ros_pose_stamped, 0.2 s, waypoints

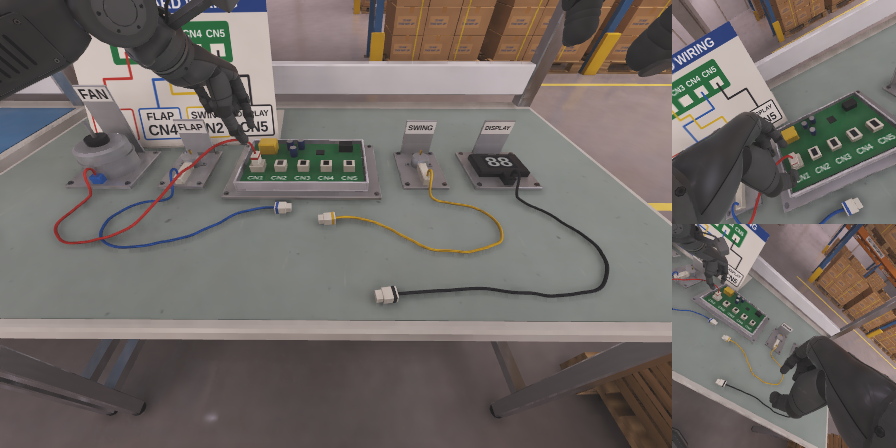R 417 -129 302, 0 0 -100, 100 0 0, 17, tips 15 24 125, 15 69 126, 6 44 75, -10 40 66, -21 39 60. L 691 152 116, 2 -24 -97, -100 0 -2, 22, tips 15 -21 124, 15 -72 125, 7 -44 74, -10 -39 65, -21 -39 58. Base. Head 0 25. Camera 269 0 323, 69 0 -72, 0 -100 0
right_pose: {position: {x: 0.4167, y: -0.1286, z: 0.3018}, orientation: {x: -0.707, y: -0.707, z: 0.001, w: 0.001}}
right_gripper: {position: 0.0174}
right_thumb: {thumb_x: 0.0149, thumb_y: 0.0238, thumb_z: 0.1246}
right_index: {index_x: 0.0151, index_y: 0.0690, index_z: 0.1255}
right_middle: {middle_x: 0.0061, middle_y: 0.0435, middle_z: 0.0747}
right_ring: {ring_x: -0.0099, ring_y: 0.0402, ring_z: 0.0663}
right_little: {little_x: -0.0208, little_y: 0.0393, little_z: 0.0596}
left_pose: {position: {x: 0.6914, y: 0.1521, z: 0.1164}, orientation: {x: 0.703, y: -0.701, z: 0.091, w: 0.078}}
left_gripper: {position: 0.0219}
left_thumb: {thumb_x: 0.0153, thumb_y: -0.0212, thumb_z: 0.1238}
left_index: {index_x: 0.0154, index_y: -0.0722, index_z: 0.1253}
left_middle: {middle_x: 0.0066, middle_y: -0.0439, middle_z: 0.0740}
left_ring: {ring_x: -0.0099, ring_y: -0.0394, ring_z: 0.0648}
left_little: {little_x: -0.0211, little_y: -0.0385, little_z: 0.0582}
base: {forward: 0.0000, left: 0.0000, turn_left: 0.000}
head: {pan: 0.000, tilt: 0.437}

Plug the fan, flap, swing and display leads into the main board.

right_pose: {position: {x: 0.4170, y: -0.1281, z: 0.3016}, orientation: {x: -0.707, y: -0.707, z: 0.001, w: 0.001}}
right_gripper: {position: 0.0170}
right_thumb: {thumb_x: 0.0147, thumb_y: 0.0239, thumb_z: 0.1247}
right_index: {index_x: 0.0147, index_y: 0.0684, index_z: 0.1250}
right_middle: {middle_x: 0.0060, middle_y: 0.0439, middle_z: 0.0743}
right_ring: {ring_x: -0.0100, ring_y: 0.0403, ring_z: 0.0667}
right_little: {little_x: -0.0212, little_y: 0.0394, little_z: 0.0595}
left_pose: {position: {x: 0.6609, y: 0.1522, z: 0.1098}, orientation: {x: 0.696, y: -0.692, z: 0.140, w: 0.134}}
left_thumb: {thumb_x: 0.0154, thumb_y: -0.0213, thumb_z: 0.1239}
left_index: {index_x: 0.0153, index_y: -0.0725, index_z: 0.1253}
left_middle: {middle_x: 0.0066, middle_y: -0.0436, middle_z: 0.0734}
left_ring: {ring_x: -0.0099, ring_y: -0.0404, ring_z: 0.0655}
left_little: {little_x: -0.0211, little_y: -0.0386, little_z: 0.0591}
base: {forward: -0.0001, left: 0.0002, turn_left: 0.000}
head: {pan: 0.001, tilt: 0.436}
